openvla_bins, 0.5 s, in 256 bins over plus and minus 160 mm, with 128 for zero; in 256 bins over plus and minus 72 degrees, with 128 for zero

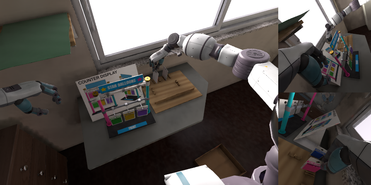R 117 -179 1066, -8 60 79, -97 15 -21, 0, tips 21 47 154, 25 64 155, 9 54 80. L -361 52 564, 17 49 85, -55 77 -33, 36, tips 22 -30 153, 34 -86 155, 9 -86 154. Base. Camera 865, -5 -64 -77

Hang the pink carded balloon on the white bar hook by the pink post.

142 170 57 128 143 149 0 128 128 128 128 128 128 128 129 127 128 128 128 128 128 128 79 128 128 128 128 128 128 128 128 128 128 128 128
